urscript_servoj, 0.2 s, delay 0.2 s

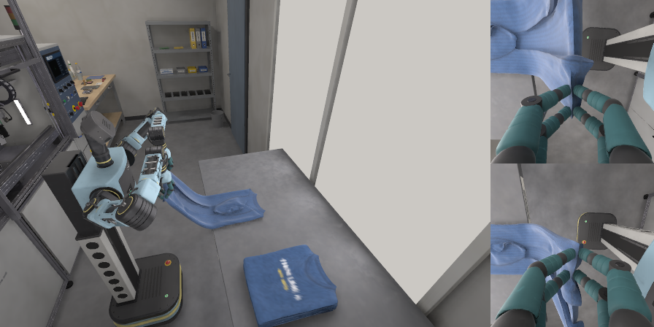R joints 123 43 -89 129 124 -93 -95, 288 -101 1098, 0 0 -100, -100 -4 0, 2, tips 19 -2 130, 19 16 131, -19 8 131, -19 -10 130. L joints 123 44 -87 131 -56 93 -88, 279 102 1097, 1 0 -100, -100 -5 -1, 1, tips 19 9 130, 19 -8 131, -19 -8 131, -19 9 131. Torso joints 678. Base. Camera 461 -968 1810, 20 81 -56, 97 -24 1
servoj([2.1485, 0.7508, -1.5500, 2.2572, 2.1622, -1.6214, -1.6607]) # right
rq_move(251) # right
set_thumb([0.019, -0.002, 0.130]) # right
set_index([0.019, 0.016, 0.131]) # right
set_middle([-0.019, 0.008, 0.131]) # right
set_ring([-0.019, -0.010, 0.130]) # right
servoj([2.1385, 0.7594, -1.5204, 2.2893, -0.9744, 1.6259, -1.5386]) # left
rq_move(254) # left
set_thumb([0.019, 0.009, 0.130]) # left
set_index([0.019, -0.008, 0.131]) # left
set_middle([-0.019, -0.008, 0.131]) # left
set_ring([-0.019, 0.009, 0.131]) # left
set_torso([0.678])
set_base([0.000, 0.000, 0.0000])

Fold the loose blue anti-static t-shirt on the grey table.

servoj([2.1480, 0.7504, -1.5508, 2.2557, 2.1616, -1.6218, -1.6608]) # right
rq_move(255) # right
set_thumb([0.019, 0.023, 0.112]) # right
set_index([0.019, -0.024, 0.104]) # right
set_middle([-0.019, -0.032, 0.099]) # right
set_ring([-0.019, 0.028, 0.102]) # right
servoj([2.1374, 0.7592, -1.5210, 2.2875, -0.9744, 1.6265, -1.5402]) # left
rq_move(255) # left
set_thumb([0.019, -0.019, 0.113]) # left
set_index([0.019, 0.031, 0.100]) # left
set_middle([-0.019, 0.031, 0.100]) # left
set_ring([-0.019, -0.029, 0.101]) # left
set_base([0.068, 0.000, 0.0002])
